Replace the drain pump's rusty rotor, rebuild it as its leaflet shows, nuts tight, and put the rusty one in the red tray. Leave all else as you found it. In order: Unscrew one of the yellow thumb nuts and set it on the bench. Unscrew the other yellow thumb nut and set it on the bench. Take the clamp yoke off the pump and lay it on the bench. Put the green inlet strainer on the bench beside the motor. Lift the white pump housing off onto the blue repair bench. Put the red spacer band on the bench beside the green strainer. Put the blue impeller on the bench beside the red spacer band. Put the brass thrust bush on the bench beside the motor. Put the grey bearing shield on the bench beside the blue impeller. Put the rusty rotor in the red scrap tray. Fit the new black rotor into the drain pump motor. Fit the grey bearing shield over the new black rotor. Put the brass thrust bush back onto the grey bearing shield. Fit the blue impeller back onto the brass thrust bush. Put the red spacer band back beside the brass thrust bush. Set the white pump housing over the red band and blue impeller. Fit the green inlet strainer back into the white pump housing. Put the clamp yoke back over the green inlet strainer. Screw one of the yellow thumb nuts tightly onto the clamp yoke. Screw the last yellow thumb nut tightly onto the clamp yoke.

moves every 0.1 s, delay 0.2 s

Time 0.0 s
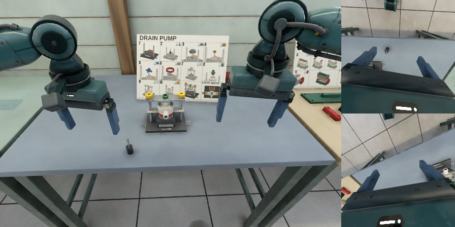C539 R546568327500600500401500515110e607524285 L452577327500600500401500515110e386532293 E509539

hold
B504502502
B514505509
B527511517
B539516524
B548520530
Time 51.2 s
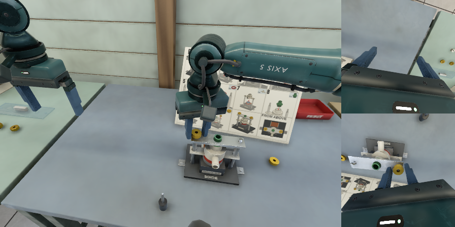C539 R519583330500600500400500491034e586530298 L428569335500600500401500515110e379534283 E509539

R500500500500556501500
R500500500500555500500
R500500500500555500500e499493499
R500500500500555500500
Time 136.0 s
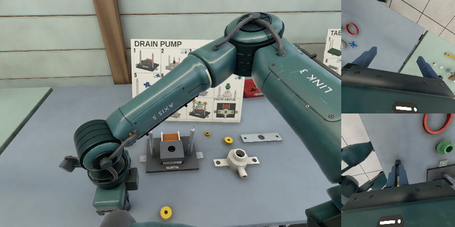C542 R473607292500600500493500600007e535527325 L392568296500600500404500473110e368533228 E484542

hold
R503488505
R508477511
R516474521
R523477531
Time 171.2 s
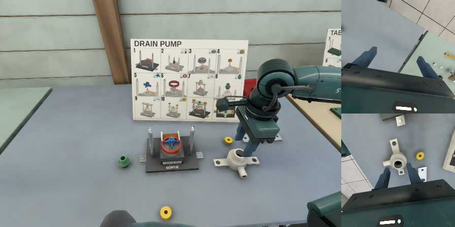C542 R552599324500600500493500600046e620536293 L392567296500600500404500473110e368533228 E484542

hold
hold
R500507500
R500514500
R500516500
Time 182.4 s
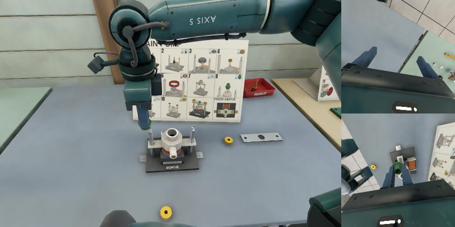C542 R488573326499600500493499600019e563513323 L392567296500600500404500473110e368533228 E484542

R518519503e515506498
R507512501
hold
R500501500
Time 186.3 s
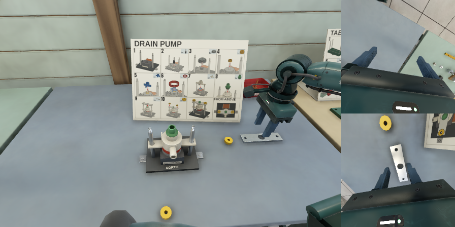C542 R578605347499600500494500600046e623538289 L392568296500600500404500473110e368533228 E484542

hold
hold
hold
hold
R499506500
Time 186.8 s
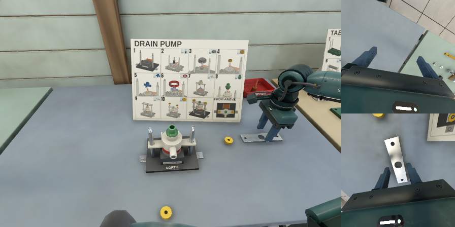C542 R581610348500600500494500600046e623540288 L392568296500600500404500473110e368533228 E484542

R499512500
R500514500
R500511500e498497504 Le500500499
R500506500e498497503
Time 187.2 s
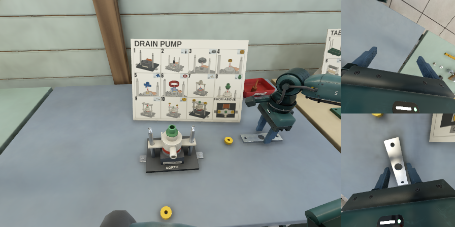C542 R581614348500600500494500600046e623540288 L392568296500600500404500473110e368533228 E484542

hold
hold
R500500500500500500460
R500500500500500500460
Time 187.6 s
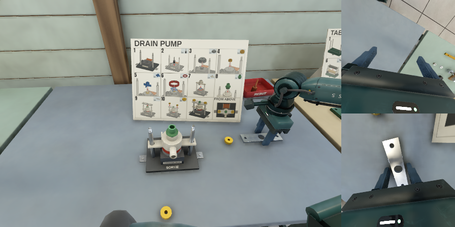C542 R581616348500600500494500600046e622539289 L392567296500600500404500473110e368533228 E484542

R499500500500500500460
hold
R500500500
hold
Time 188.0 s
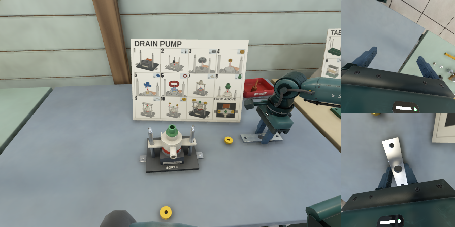C542 R581616348500600500494500600033e622539289 L392567296500600500404500473110e368533229 E484542

hold
R497483499
R492466499
R481457496
R470458493
R461461491
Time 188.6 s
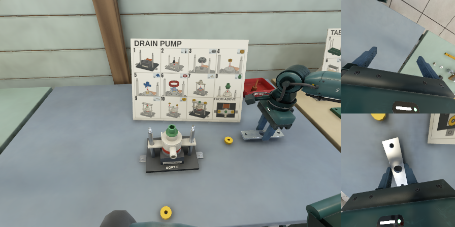C542 R579608348500600500494500600033e623539288 L392567296500600500404500473110e368533228 E484542

R457466490
R454471490
R452474489e480481524
R451477488e476479525
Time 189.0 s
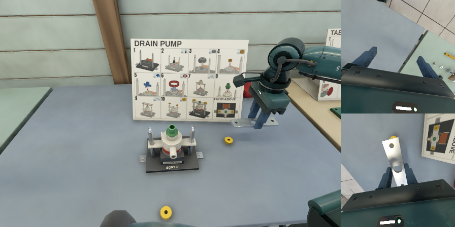C542 R564591344500600500494500600033e619534294 L392567296500600500404500473110e368533229 E484542

R450479488e472480526
R449482487e469481526
R448483487e466482525
R447486487e462483524
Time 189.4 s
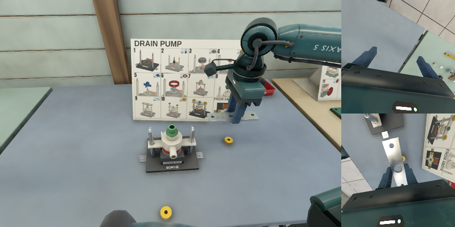C542 R543581339501600500494500600033e609526305 L392567296500600500404500473110e368533229 E484542

R447489488e459484522
R446493487e455486521
R449499487e456490518
R461509490e467496513
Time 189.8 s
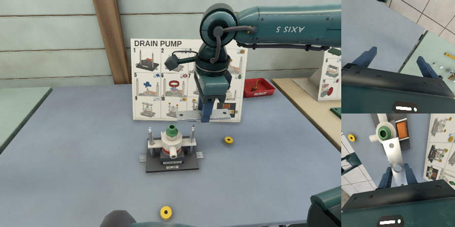C542 R520575333501600500494500600033e592518315 L392567296500600500404500473110e368533228 E484542

R476514494
R490511498
R497504500500500501500
R500500500
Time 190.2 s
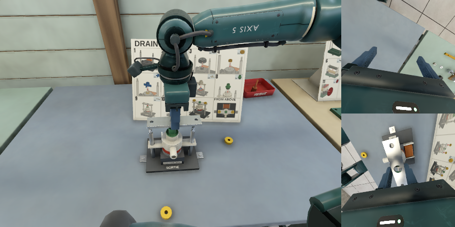C542 R503578329501600500494500600033e576516322 L392568296500600500404500473110e368533228 E484542

hold
hold
R501503501
R501506501
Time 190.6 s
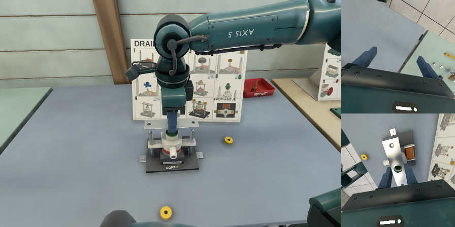C542 R502579328500600500494500600033e576517322 L392568296500600500404500473110e368533228 E484542

R501507500
R501506499
R500505500
hold
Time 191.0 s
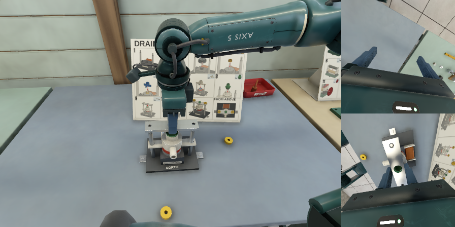C542 R502581329500600500493500600033e576517322 L392568296500600500404500473110e368533228 E484542

hold
hold
R500503500
R500507500
R500508499
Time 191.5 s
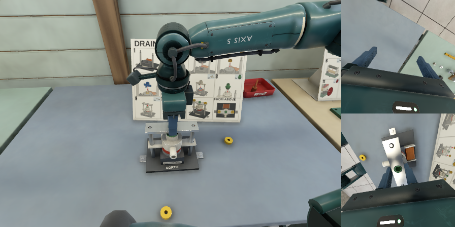C542 R502582329500600500494500600033e576518322 L392568296500600500404500473110e368533228 E484542

R500507499
R500504500
hold
hold
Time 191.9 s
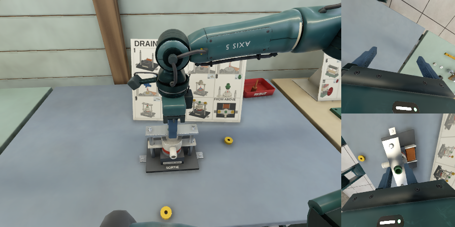C542 R502585328500600500494500600033e576519323 L392568296500600500404500473110e368533228 E484542

hold
R500500500500500500513
hold
hold
hold
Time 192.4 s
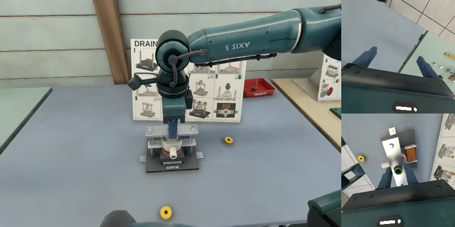C542 R502585328500600500494500600039e576519323 L392568296500600500404500473110e368533228 E484542

R500498500
R500487501
R503476502500499500500
R514476505500494500500
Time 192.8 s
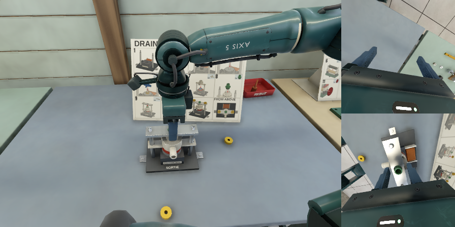C542 R502585328500600500494500600046e576519323 L392568296500600500404500473110e368533228 E484542

R526483508500489500493
R536496511500485500500
R542509513500483500500e536510486
R543518514500483499500
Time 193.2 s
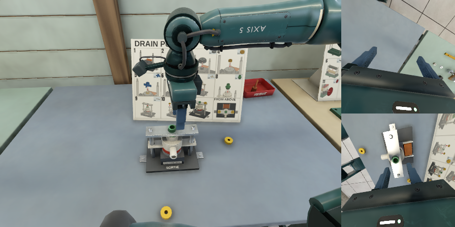C542 R508576330500600500485500599042e582517320 L392568296500600500404500473110e368533228 E484542

R540521513500483499500
R539525512500482500500
R539528512500482500500
R537529511500482499500
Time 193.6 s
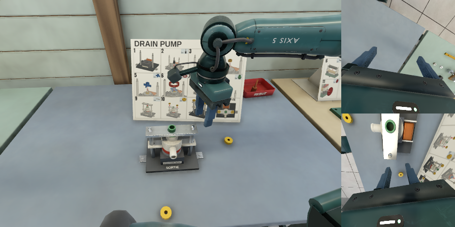C542 R526582336500600500460500592039e597523314 L392568296500600500404500473110e368533228 E484542

R535531511500482499500
R532534510500482500500
R529535509500484500500
R520532506500489500500
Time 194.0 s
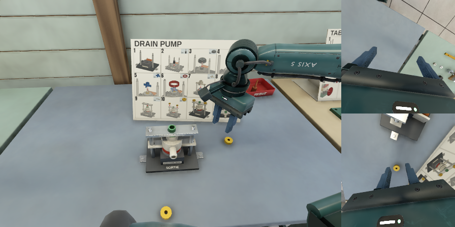C542 R542595341500600500437500578039e608532307 L392568296500600500404500473110e368533228 E484542

R510526503500494500500e501504499
R504515501e499501501
R500503500501499500500
hold
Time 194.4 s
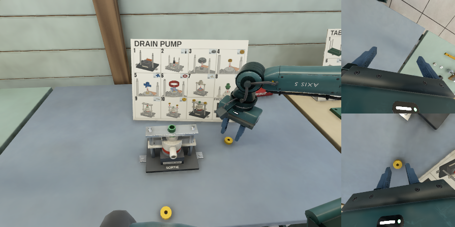C542 R551609344500600499424500565039e611536304 L392568296500600500404500473110e368533228 E484542

R500500500
R500501500
R500506500
R500511499
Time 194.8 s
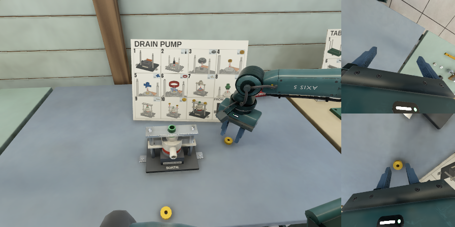C542 R551610344500600500424500565039e612537304 L392568296500600500404500473110e368533228 E484542

R499513498
R499512498
R500507500
hold
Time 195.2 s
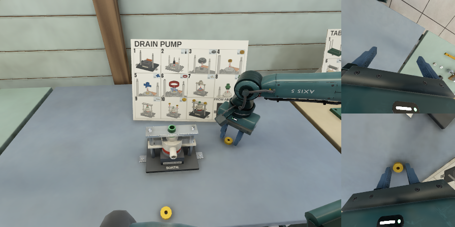C542 R551614344500600500424500565039e611538305 L392568296500600500404500473110e368533228 E484542

hold
R500499500500500500461
hold
hold
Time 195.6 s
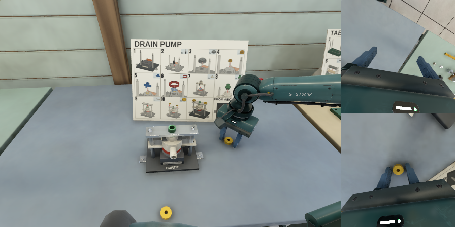C542 R551616344500600500424500565039e611538305 L392568296500600500404500473110e368533228 E484542

hold
hold
hold
R496487498500498500500
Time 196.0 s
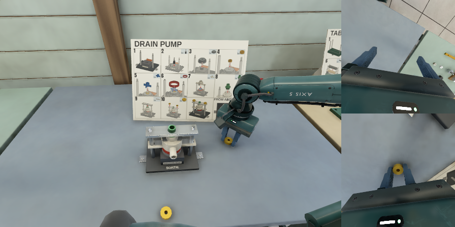C542 R551615344500600500424500565027e611538305 L392568296500600500404500473110e368533228 E484542

R492474497500494500500
R486467495500488500500
R480466492499484500500
R476467491499482499500
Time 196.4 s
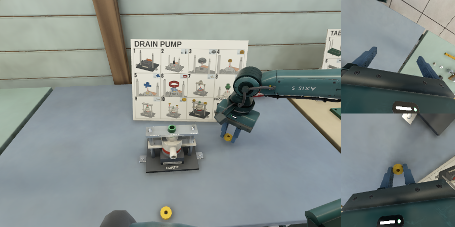C542 R549608343500600500420500560027e611537305 L392568296500600500404500473110e368533228 E484542

R475468490500481500500e487485510
R474469490500481500500e486483510
R474469489500481500500
R472469489500481500500
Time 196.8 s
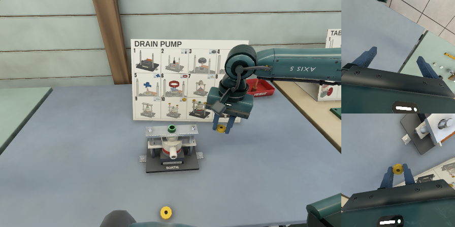C542 R538594338500600500406500535027e607531308 L392568296500600500404500473110e368533228 E484542

R472471489499482500500
R470472489499482500500
R471476489500483501500
R476487490500487501500
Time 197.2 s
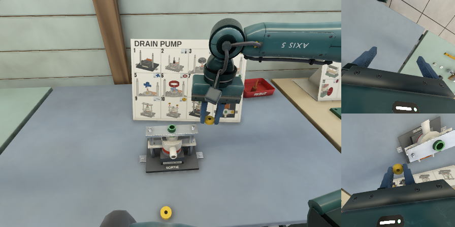C542 R526580334501600500400501507027e599525313 L392568296500600500404500473110e368533229 E484542

R482497492500492500500e485493507
R490502496
R496501499
hold
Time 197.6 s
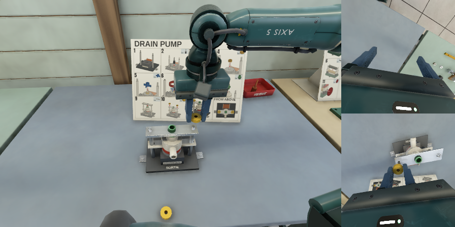C542 R517576330501600500400501490027e591521317 L392568296500600500404500473110e368533228 E484542

hold
R500507500
R500515500
R500516500
R500511500
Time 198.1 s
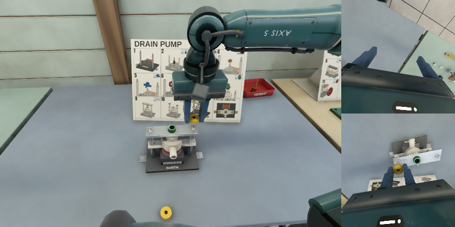C542 R516577330500600500400500491027e590521318 L392568296500600500404500473110e368533228 E484542

R500506500
R500502501
hold
hold
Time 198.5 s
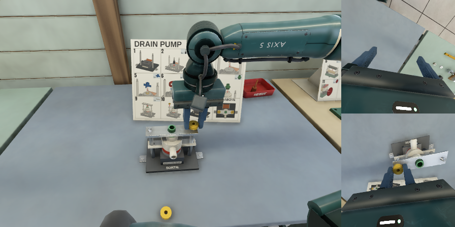C542 R516582330501600500400501491027e590523318 L392568296500600500404500473110e368533229 E484542

R500502501500521500500
R500502501500543500500e501494498
R500502501500552500500
R500502501500553500500
R500502501500553500500
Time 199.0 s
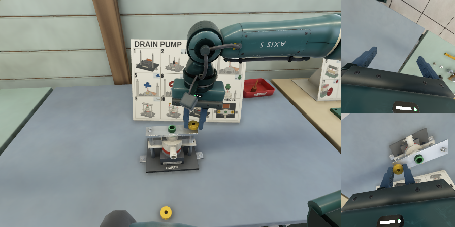C542 R516581330500600500402500522027e590522318 L392568296500600500404500473110e368533229 E484542

R500502501500552500500e500493498
R500502501500553500500
R499502501500553500500
R499502501500553500500
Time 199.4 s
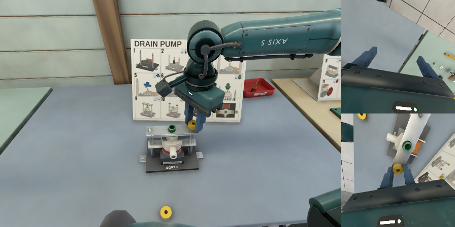C542 R516581330500600500446500584027e590520317 L392568296500600500404500473110e368533229 E484542

R499502501500552500500e498492498
R500502502500553500500
R500502502500553500500
R500502502500553500500
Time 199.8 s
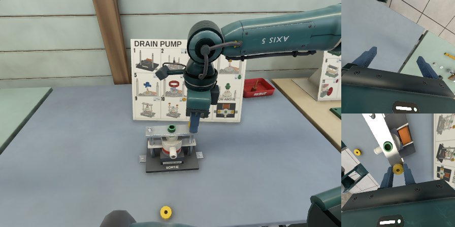C542 R516581329500600500521500598027e589517317 L392567296500600500404500473110e368533229 E484542

R500502502500553500500e497491498
R500502502500553500500
R500501502500552500500
R500501502500553500500
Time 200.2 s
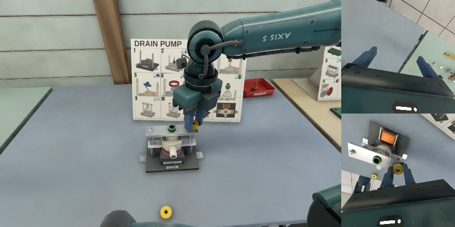C542 R516581329500600500584500554027e589514316 L392567296500600500404500473110e368533229 E484542

R500501502500553500500e496491498
R500501502500553500500
R500501502500553500500
R500501502500553500500e496490497
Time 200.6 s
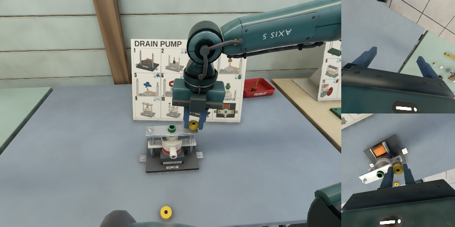C542 R516582329500600500598500478027e588511315 L392568296500600500404500473110e368533229 E484542

R500501502500552500500
R501501502500552500500
R501501502500550500500
R501501502500531500500e496493497
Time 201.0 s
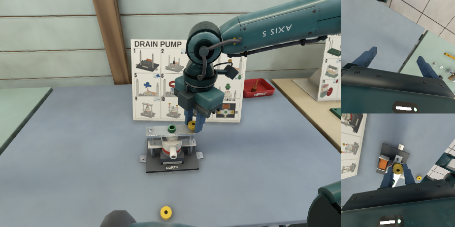C542 R516582329500600500554500416027e586507314 L392568296500600500404500473110e368533229 E484542

R501501502500512500500
hold
hold
R501501502500477500510
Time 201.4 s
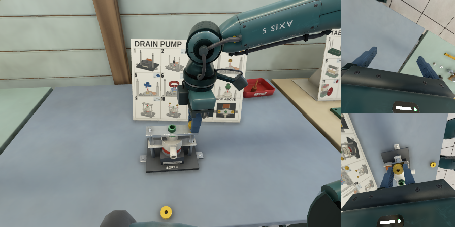C542 R516582329500600500510500401027e585504313 L392568296500600500404500473110e368533229 E484542

R501501502500454500507
R500501502500445500500
R500500500500445500500e502508503
R500500499500445500500
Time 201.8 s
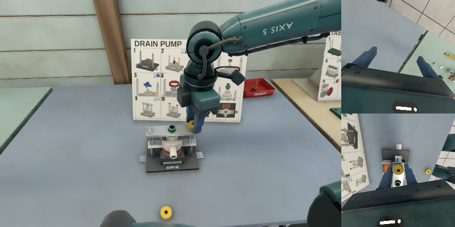C542 R516582330500600500542500409035e586506313 L392568296500600500404500473110e368533228 E484542

R500500500500445500500
R500500500500445500500
R500500500500445500500
R500500500500445500500e501506502
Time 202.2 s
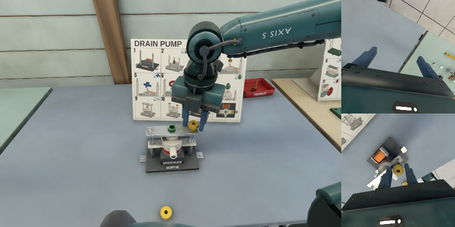C542 R516582330500600500595500470034e588511315 L392568296500600500404500473110e368533229 E484542

R500500500500445500500
R499499500500444500500
R500500500500444500500e502507502
R500500500500445501500
